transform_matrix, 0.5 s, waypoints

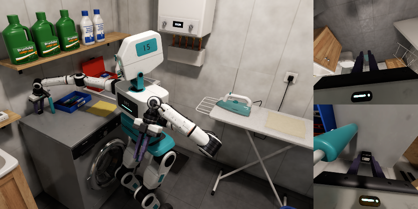R 468 -757 28, 12 -27 -96, 92 39 0, 39. L 324 333 246, 49 13 -86, -26 97 0, 18. Base. Camera 752 892 939, -59 -62 -51, -74 68 3
right matrix: -0.368 0.923 0.115 0.468 0.883 0.385 -0.267 -0.757 -0.291 0.004 -0.957 0.028; gripper: 0.039
left matrix: -0.834 -0.260 0.487 0.324 -0.222 0.966 0.135 0.333 -0.506 0.004 -0.863 0.246; gripper: 0.018
base: 0.000 0.000 0.000

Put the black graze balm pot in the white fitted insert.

right matrix: -0.298 0.949 0.105 0.432 0.890 0.316 -0.328 -0.768 -0.344 -0.004 -0.939 0.117; gripper: 0.029
